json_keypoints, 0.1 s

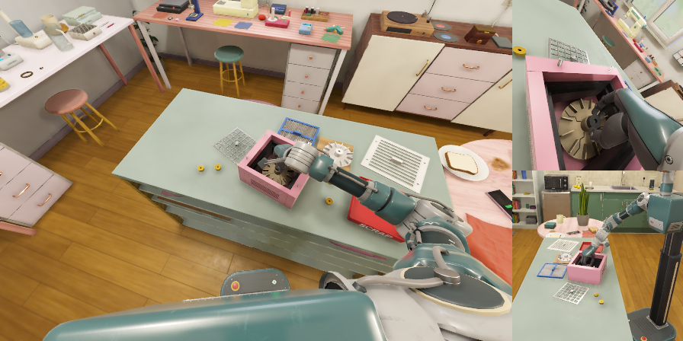R 504 -133 69, 1 0 -100, 100 9 1, 22, tips 14 29 124, 23 67 126, 6 65 125, -10 40 59, -22 40 54. Base. Head -5 58. Camera 122 -12 666, 53 -4 -85, -9 -100 0
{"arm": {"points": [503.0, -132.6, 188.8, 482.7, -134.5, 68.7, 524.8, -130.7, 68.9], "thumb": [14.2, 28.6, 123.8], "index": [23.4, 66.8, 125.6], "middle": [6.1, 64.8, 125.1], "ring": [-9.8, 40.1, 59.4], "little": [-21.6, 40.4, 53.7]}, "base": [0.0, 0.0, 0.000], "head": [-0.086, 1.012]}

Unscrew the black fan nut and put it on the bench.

{"arm": {"points": [501.8, -129.1, 189.1, 490.7, -135.6, 69.0, 514.1, -121.7, 69.2], "thumb": [16.2, 35.6, 121.8], "index": [23.4, 60.8, 123.6], "middle": [6.1, 60.6, 124.1], "ring": [-9.8, 41.0, 58.3], "little": [-21.5, 40.8, 52.4]}, "base": [0.0, 0.1, 0.000], "head": [-0.084, 1.009]}
